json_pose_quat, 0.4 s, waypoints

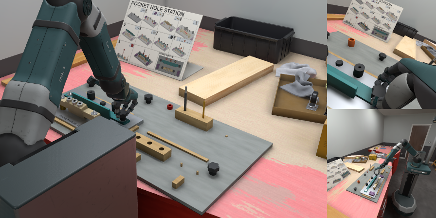R 336 -543 69, 34 -1 -94, -1 -100 1, 23, tips 13 27 124, 24 63 125, 6 67 125. Base. Camera -537 294 779, 55 -67 -50, -77 -64 1
{"arm": {"position": [0.336, -0.543, 0.069], "rotation": [0.004, 0.985, -0.003, 0.175], "gripper": 0.023, "thumb": [0.013, 0.027, 0.124], "index": [0.024, 0.063, 0.125], "middle": [0.006, 0.067, 0.125]}, "base": [0.000, 0.000, 0.000]}

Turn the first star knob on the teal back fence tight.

{"arm": {"position": [0.333, -0.542, 0.069], "rotation": [0.005, 0.979, -0.030, 0.199], "gripper": 0.008, "thumb": [0.017, 0.037, 0.121], "index": [0.023, 0.057, 0.123], "middle": [0.006, 0.061, 0.123]}}
